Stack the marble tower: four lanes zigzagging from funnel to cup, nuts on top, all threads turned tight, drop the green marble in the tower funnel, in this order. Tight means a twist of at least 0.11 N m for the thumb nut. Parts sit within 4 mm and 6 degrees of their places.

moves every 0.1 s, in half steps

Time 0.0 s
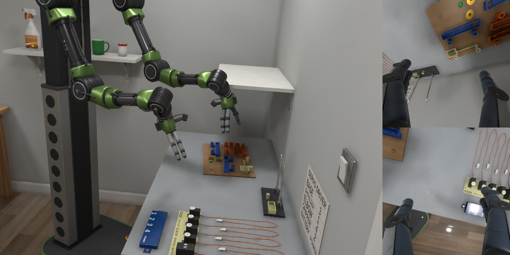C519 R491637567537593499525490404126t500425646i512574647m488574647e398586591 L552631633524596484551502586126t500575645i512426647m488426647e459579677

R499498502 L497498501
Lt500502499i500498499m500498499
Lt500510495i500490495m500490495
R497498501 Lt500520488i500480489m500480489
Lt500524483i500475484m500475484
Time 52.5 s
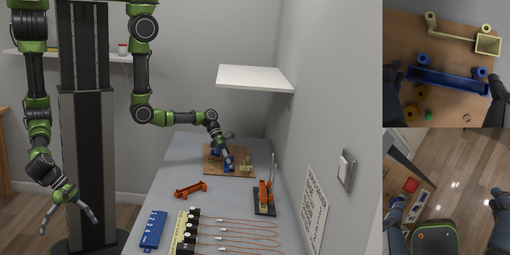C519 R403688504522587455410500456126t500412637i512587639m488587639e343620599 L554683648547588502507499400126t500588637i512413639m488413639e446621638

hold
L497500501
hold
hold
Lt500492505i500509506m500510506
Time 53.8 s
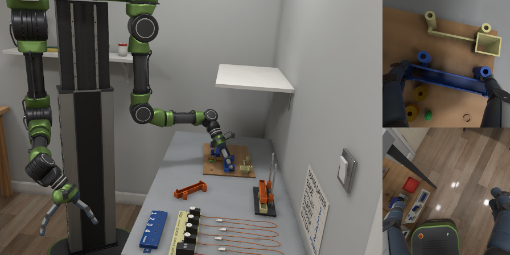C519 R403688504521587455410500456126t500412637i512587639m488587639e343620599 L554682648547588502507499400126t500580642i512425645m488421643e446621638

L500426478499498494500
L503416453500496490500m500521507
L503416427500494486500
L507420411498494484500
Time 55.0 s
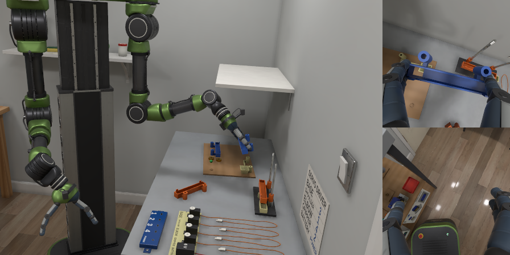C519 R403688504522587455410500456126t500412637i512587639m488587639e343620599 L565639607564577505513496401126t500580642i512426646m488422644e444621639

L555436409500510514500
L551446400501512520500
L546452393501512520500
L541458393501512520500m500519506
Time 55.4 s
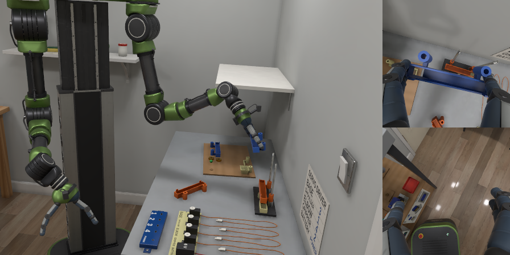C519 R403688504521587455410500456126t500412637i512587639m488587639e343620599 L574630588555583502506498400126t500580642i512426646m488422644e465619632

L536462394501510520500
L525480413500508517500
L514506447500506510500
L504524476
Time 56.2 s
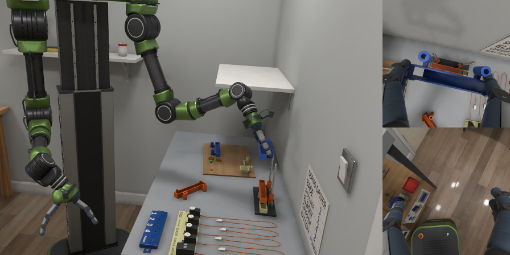C519 R403688504522587455410500456126t500412637i512587639m488587639e343620599 L579631574547588500502499400126t500580642i512426646m488422644e479614624

hold
hold
Li500518505m500518506
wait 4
L498496503
hold
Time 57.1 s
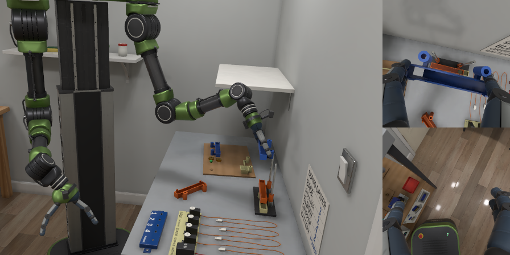C519 R403688504521587455410500456126t500412637i512587639m488587639e343620599 L579631574547588500502499400126t500580642i512426646m488422644e479614624

hold
hold
L514504497499500504500
L528510495500498507500
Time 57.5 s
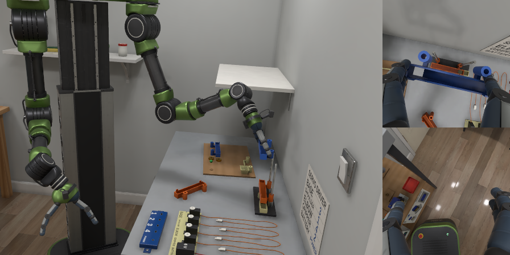C519 R403688504522587455410500456126t500412637i512587639m488587639e343620599 L579631574547588500502499400126t500580642i512426646m488422644e479614624

L532518493499498509500
L525522495500498507500
L514520497
L504514501t500477508i500519506
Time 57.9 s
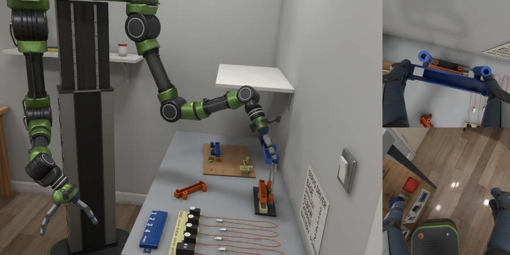C519 R403688504521587455410500456126t500412637i512587639m488587639e343620599 L584635573542591500503499400126t500580642i512426646m488422644e484611622

L497510501
L496508502
hold
hold
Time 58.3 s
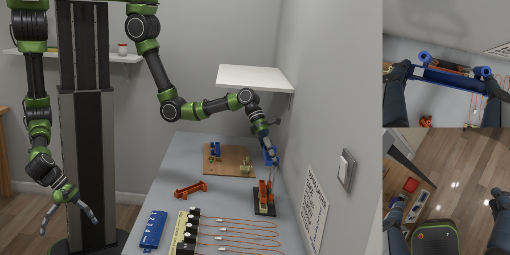C519 R403688504522587455410500456126t500412637i512587639m488587639e343620599 L584637573542591500503499400126t500581642i512426646m488422644e484611622

hold
hold
L497516501
L497538501
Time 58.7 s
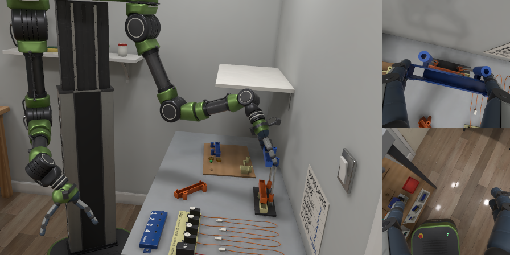C519 R403688504521587455410500456126t500412637i512587639m488587639e343620599 L585639573542591500503499400126t500581642i512426646m488422644e484611623

L497568501
L497588501
L496602502
L496604502
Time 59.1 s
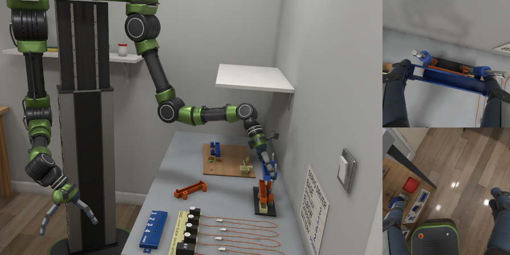C519 R403688504522587455410500456126t500412637i512587639m488587639e343620599 L585655572542591501503499400126t500581642i512426646m488422644e482613623

L496594502
L497578501
L497554501
L497532501
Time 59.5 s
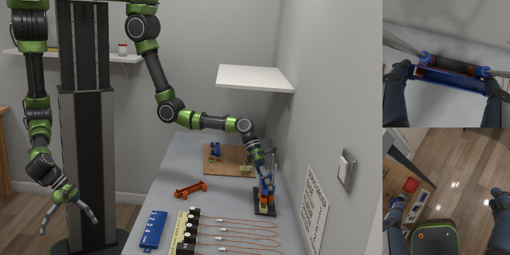C519 R403688504521587455410500456126t500412637i512587639m488587639e343620599 L584669573542591501503499400126t500581642i512426646m488422644e481613624

L497514501t500478508i500520506m500517506
hold
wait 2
Lt500489504i500510503m500508503
Lt500499500i500500501m500499500
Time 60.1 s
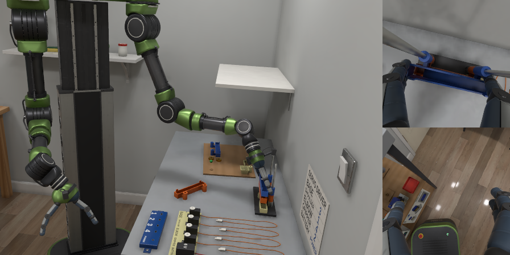C519 R403688504521587455410500456126t500412637i512587639m488587639e343620599 L584670573543591501503499400126t500582642i512426646m488422644e481613624

Lt500501499i500498499m500498499
Lt500502499i500497499m500497499
Lt500504498i500497498m500497498
Lt500507495i500489493m500493495
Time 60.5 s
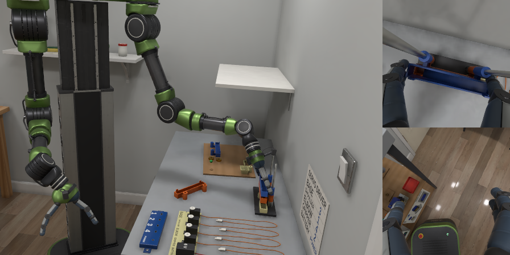C519 R403688504521587455410500456126t500412637i512587639m488587639e343620599 L584670572542591501503499400126t500584640i512423645m488418643e481613624

Lt500508494
Lm500496497
Lt500501499
Lt500498502i500499499
L499486502
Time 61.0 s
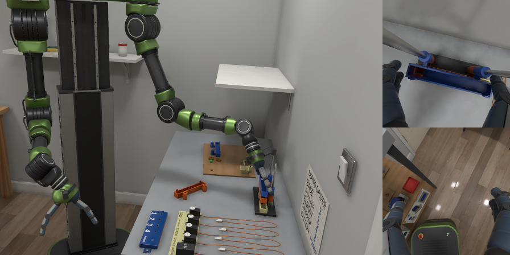C519 R403688504521587455410500456126t500412637i512587639m488587639e343620599 L584670572542591500503499400126t500590636i512413639m488413639e481613624

L499466502t500498502
L482450505499504497500
L454444510500510490500
L422450515498518484500
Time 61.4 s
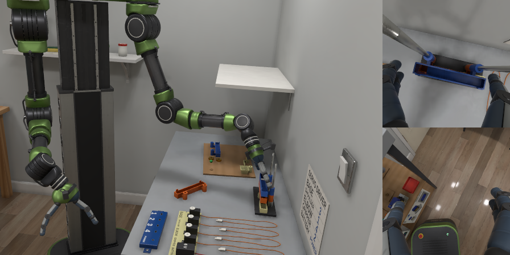C519 R403689504521587455410500456126t500412637i512587639m488587639e343620599 L582663573544590499500499400126t500588637i512413638m488413639e477615625

L394460520499526480500
L374474521499532480500
L366486520497536483500
L365500514497538491500
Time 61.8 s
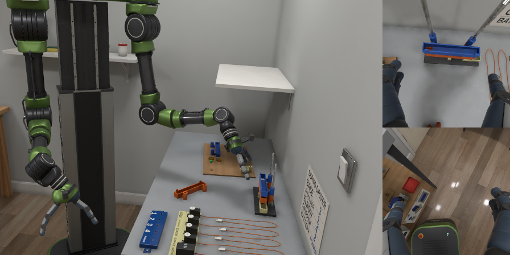C519 R403688504522587455410500456126t500412637i512587639m488587639e343620599 L562657576553584490483499402126t500588638i512413638m488413639e457620634

L367514511498542499500
L370526506503542507500
L373534506507542514500
L373536506511540520500
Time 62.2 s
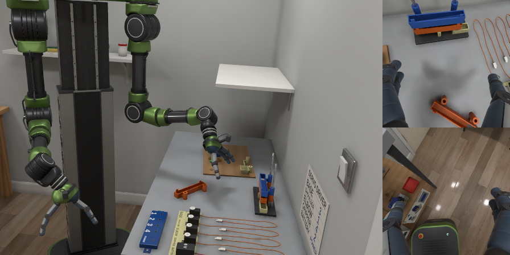C519 R403688504522587455410500456126t500412637i512587639m488587639e343620599 L539661577548585478459499409126t500588638i512413638m488413639e441621641

L373536508511538522500
L378532509513538523500
L387528510514536522500
L414534509512528518500
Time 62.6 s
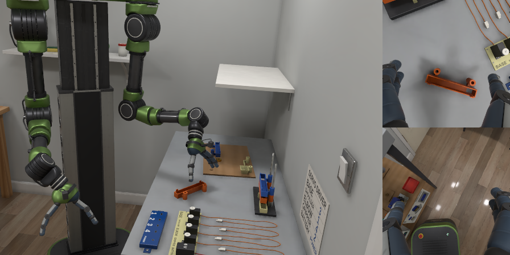C519 R403689504522587455410500456126t500412637i512587639m488587639e343620599 L517667578531592476439500421126t500588638i512413638m488413639e434620645

L449546507
L482546502
L494532501
L500516500
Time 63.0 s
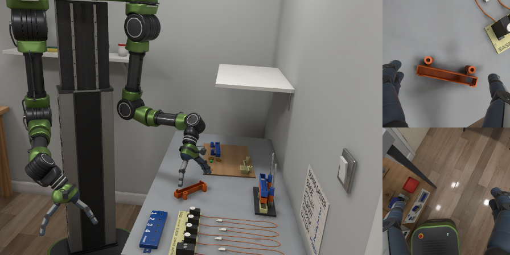C519 R403689504522587455410500456126t500412637i512587639m488587639e343620599 L511674579525594477434499425126t500588638i512413638m488413639e432619646

hold
L499502502
hold
hold
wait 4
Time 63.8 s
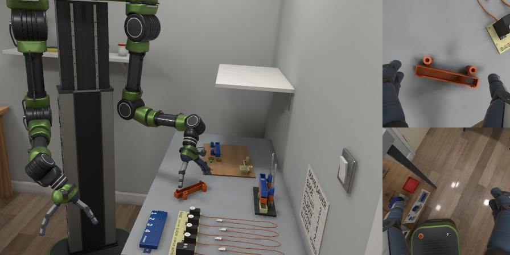C519 R403689504522587455410500456126t500412637i512587639m488587639e343620599 L511675579525594477434499425126t500588638i512413638m488413639e432619646

L498514503
L498530503
L498544503
L498550503500498500500
